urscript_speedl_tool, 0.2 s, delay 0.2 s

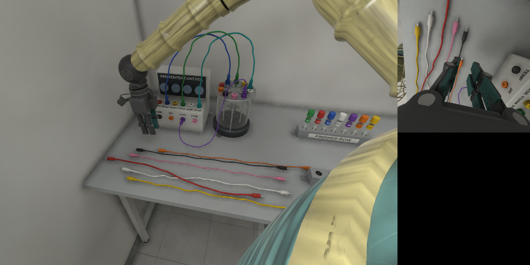R -192 475 580, 6 100 -2, 18 1 98, 26. Base. Camera 602, -1 66 75, 100 1 0

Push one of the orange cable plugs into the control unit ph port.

speedl(in_tool([0.000, 0.000, 0.000, 0.00, 0.00, 0.00]), a=5)
rq_move(195)
set_base([0.000, 0.000, 0.00])
